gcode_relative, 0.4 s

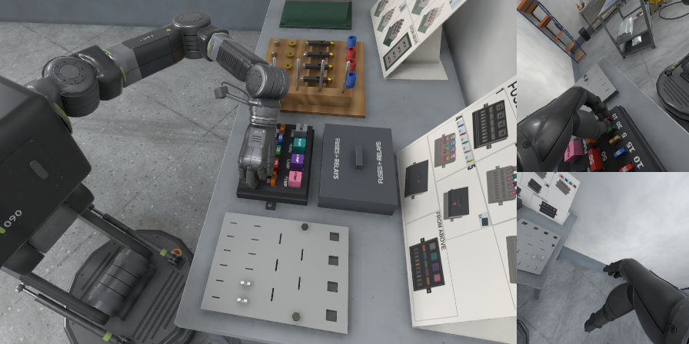R 396 -184 322, 0 0 -100, 100 0 0, 96, tips 15 -12 123, 21 106 124, 4 106 125, -13 107 122, -28 104 102. L 430 284 39, 2 -7 -100, -18 98 -7, 3, tips 15 -38 124, 23 -56 125, 8 -55 125, -10 -43 56, -22 -41 51. Base. Camera 663 -86 655, -30 51 -81, 90 43 -6

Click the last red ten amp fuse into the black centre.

T2 G91 G1 X1.1 Y-0.4 Z21.4 A0.0 B0.0 C2.0 S9.9
T2 M100 (thumb) 0.1 3.4 0.2
T2 M100 (index) 0.2 -2.0 0.3
T2 M100 (middle) 0.1 -2.8 0.3
